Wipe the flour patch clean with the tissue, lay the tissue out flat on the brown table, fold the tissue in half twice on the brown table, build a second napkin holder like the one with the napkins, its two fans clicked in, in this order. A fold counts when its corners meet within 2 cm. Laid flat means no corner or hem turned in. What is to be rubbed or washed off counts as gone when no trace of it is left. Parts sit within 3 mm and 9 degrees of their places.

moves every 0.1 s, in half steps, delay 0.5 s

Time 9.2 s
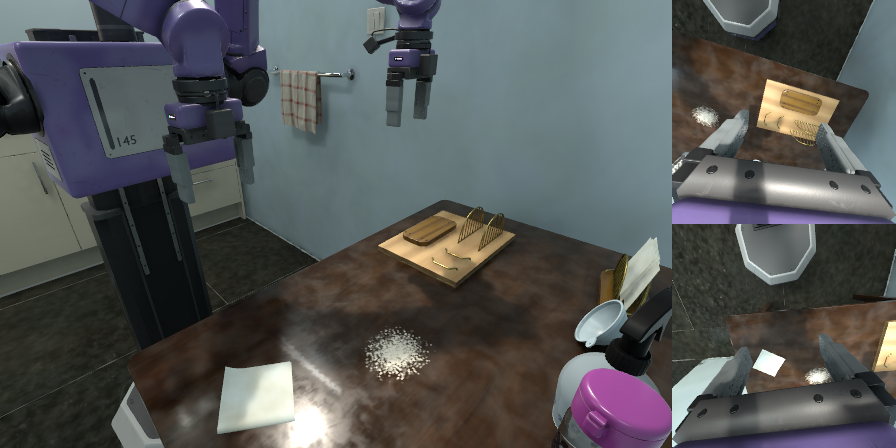C527 R453549375500600500566500575094e385455347 L536534431500600500566500575094e457452439

hold
B500500504
B500500513
B500500526
L500500503 B500500539
R502500504 B500500551
L501500506 B500500561
B500500568
B500500573
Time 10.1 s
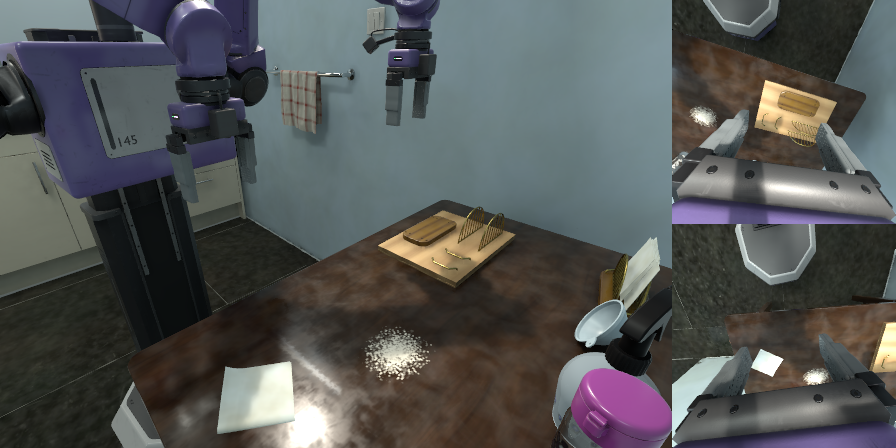C527 R455549376500600500565500576094e386455346 L536534434500600500565500576094e457452440

B500500576
B500500577
B500500575
B500500571
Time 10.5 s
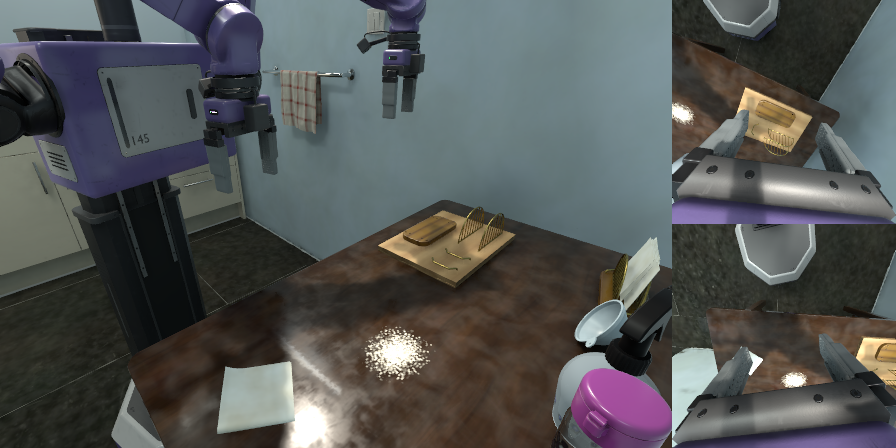C527 R464549388500600500552500586094e399455347 L535534457500600500552500586094e456452450

B500500565
B500500557
B500500546
B500500534
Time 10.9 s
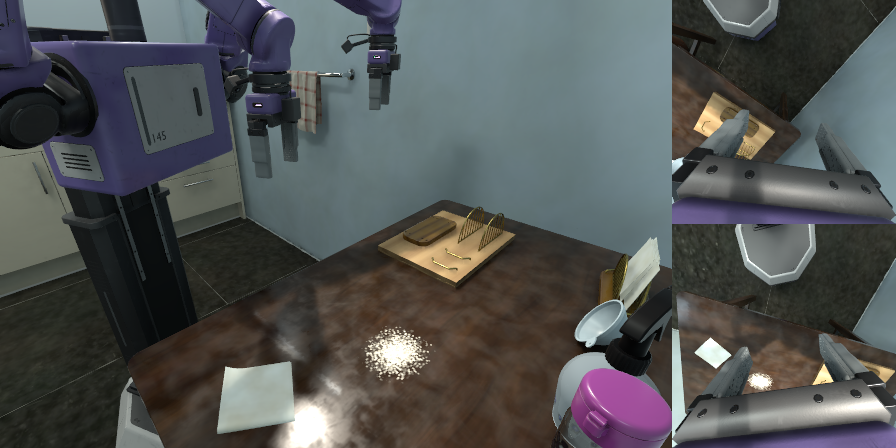C527 R473549406500600500531500595094e419455351 L527534490500600500531500595094e452452465

L500500497 B500500521
R500500497 L501500496 B501500509
B509500502
L503500497 B523500499
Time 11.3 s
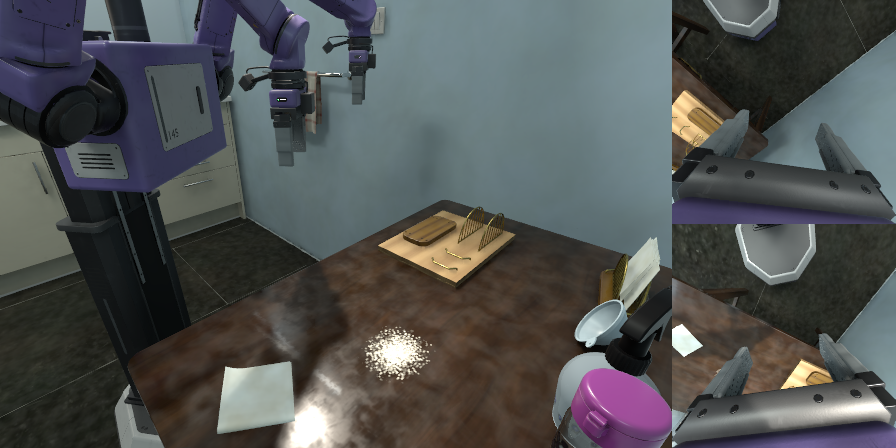C527 R478549422500600500513500599094e435455359 L515534515500600500513500599094e445452476

L507502498 B539500499
R511504499 B550500499
R511504499 B553500500
B550500500
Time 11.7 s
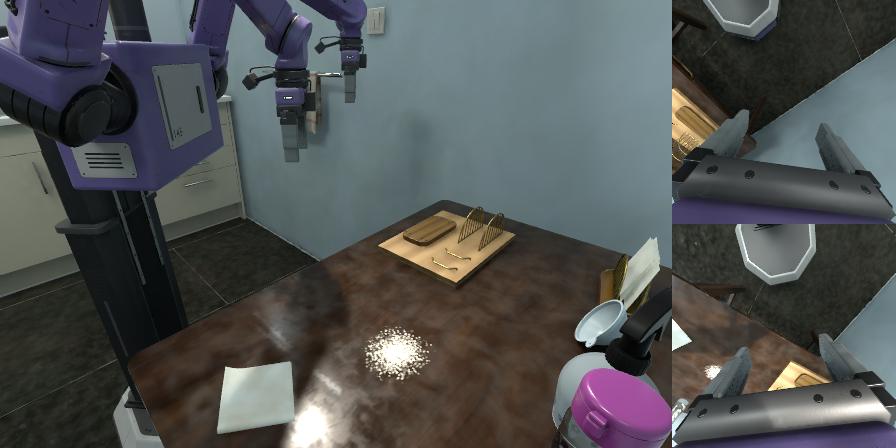C527 R479549427500600500508500600094e441455362 L511534521500600500508500600094e443452480

B540500500
B525500500
B510500499
B501500492
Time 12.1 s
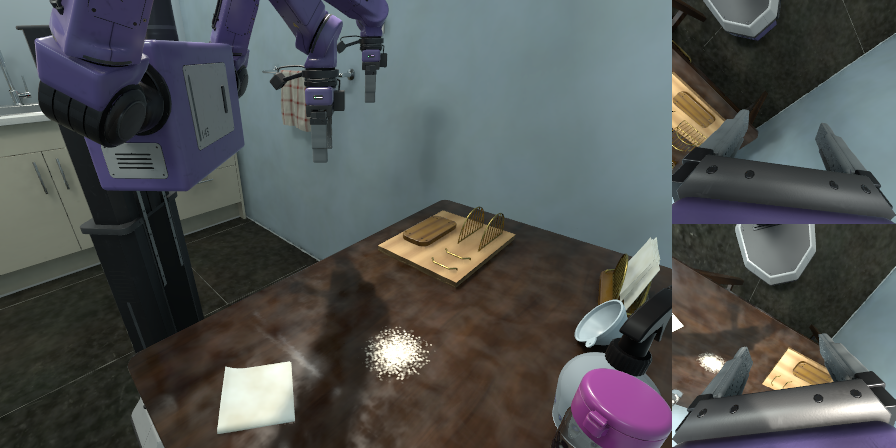C527 R496549425500600500508500600094e455455361 L529534519500600500508500600094e457452479

B498500481
B499500468
L504500495 B500500456
R504502495 B501500446
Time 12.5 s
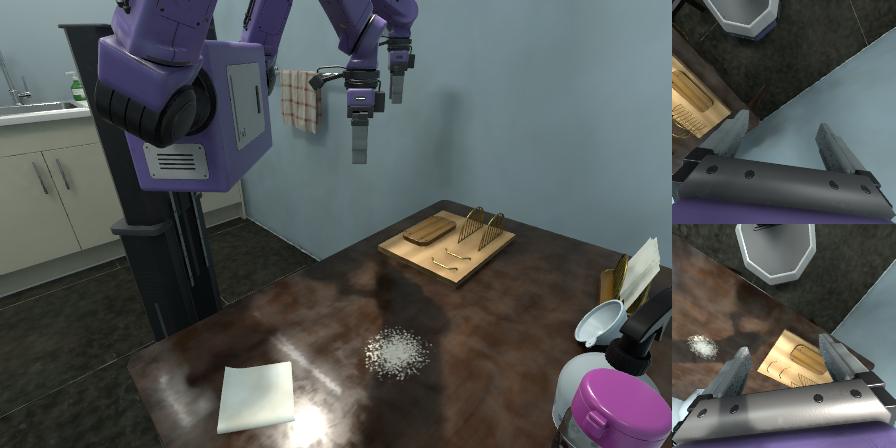C527 R512550423499600500508500600094e473455359 L544535518499600500508500600094e474452477

L503500497 B500500438
L500498497 B500500432
B500500426
B500500422
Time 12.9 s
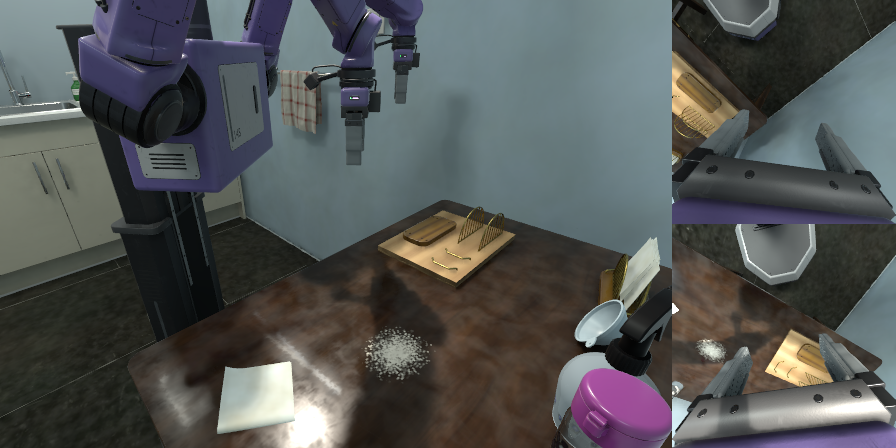C527 R509549418500600500514500599094e469455357 L548534510500600500514500599094e477452475

R501500498 B500500421
B500500422
B500500424
B500500428
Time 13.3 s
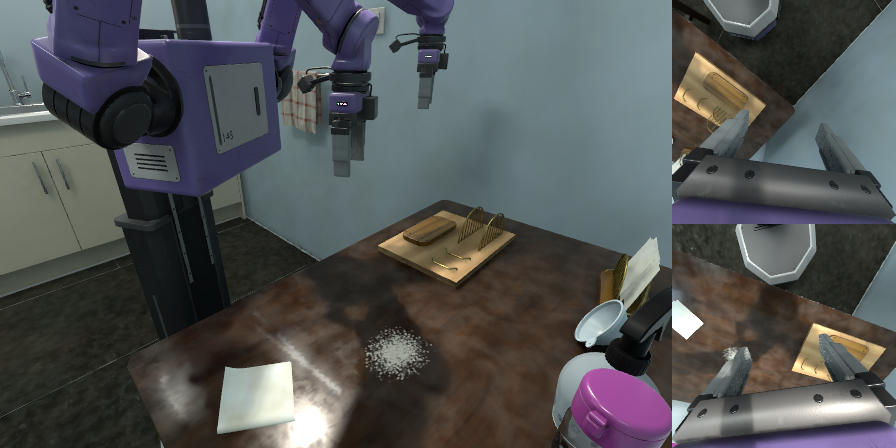C527 R505549401500600500533500594094e454455350 L560534484500600500533500594094e483452464

B500500434
B500500442
B500500452
L500500503 B500500463
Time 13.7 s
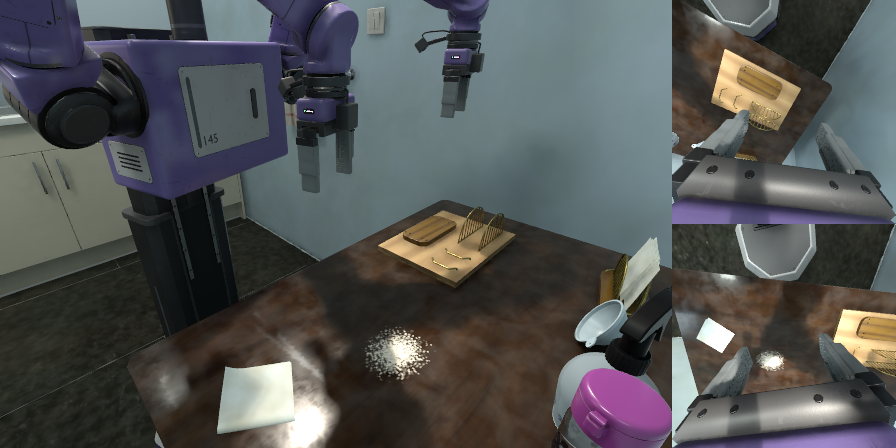C527 R495549383500600500554500584094e433455344 L568534450500600500554500584094e488452449

B500500474
B500500486
R503500503 L501500506
hold
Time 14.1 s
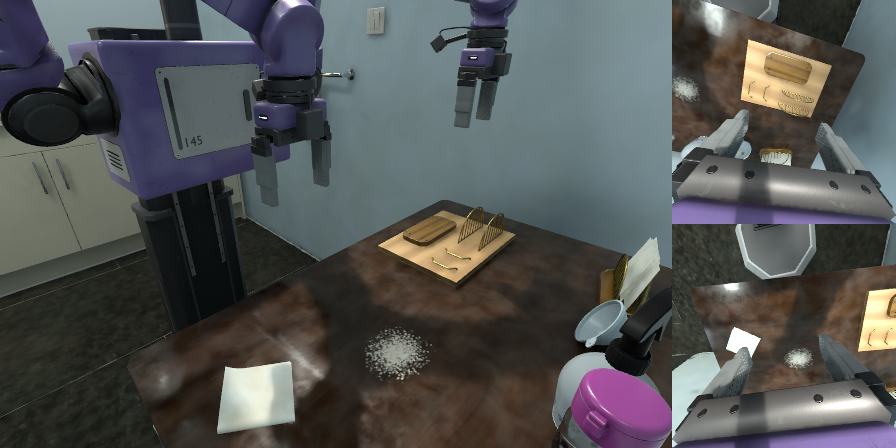C527 R483549370500600500569500573094e415455344 L568534423500600500569500572094e489452436

L500500503
R499500502
hold
hold
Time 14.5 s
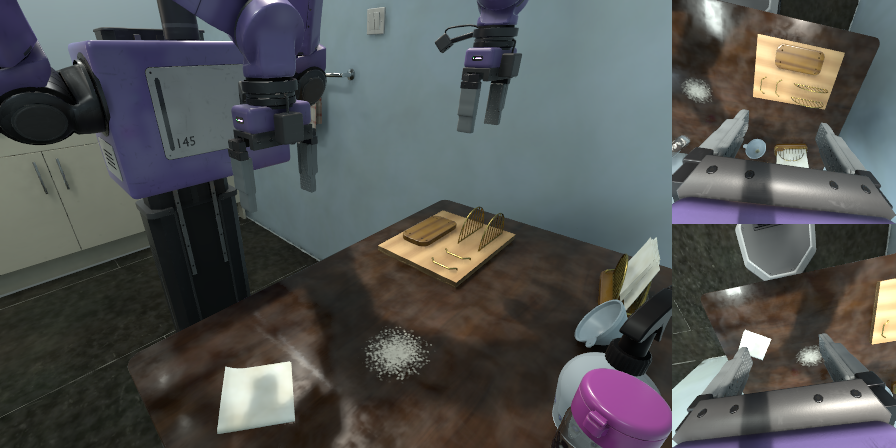C527 R479549366500600500574500568094e407455345 L567534413500600500574500568094e489452430

hold
hold
R497510487500490500494
R493520474500480500484
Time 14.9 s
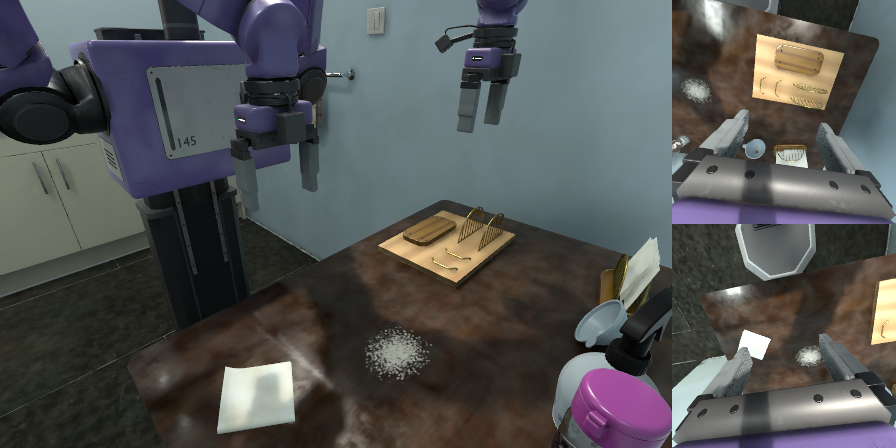C527 R479549366500600500573500568094e408455345 L567534414500600500573500568094e489452430

R490532456500468500500
R488540446500462500490
R489544441500456500500
R487546440500456500490e489542444
R487546440500454500500e486546445
